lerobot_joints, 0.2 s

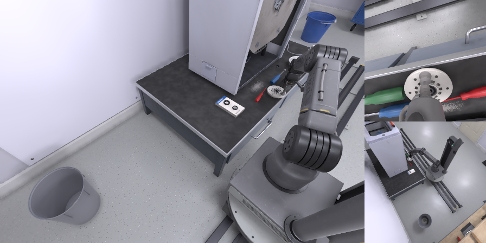R joints 67 65 1 66 -1 49 -66, 297 -552 337, 0 0 -100, 0 100 0, 40. Torso joints 42. Base. Camera 116 459 1101, 47 -43 -77, -69 -72 -2
{"j1.pos": 67.0, "j2.pos": 65.1, "j3.pos": 0.5, "j4.pos": 66.2, "j5.pos": -0.8, "j6.pos": 48.9, "j7.pos": -66.4, "grip.pos": 100, "t1.pos": 42.5, "forward.pos": 0.0, "left.pos": 0.0, "turn_left.pos": 0.0}

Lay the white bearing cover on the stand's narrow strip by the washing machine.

{"j1.pos": 67.0, "j2.pos": 63.0, "j3.pos": 0.5, "j4.pos": 67.1, "j5.pos": -0.7, "j6.pos": 50.1, "j7.pos": -66.3, "grip.pos": 100, "t1.pos": 42.5, "forward.pos": 0.0, "left.pos": 0.0, "turn_left.pos": 0.0}
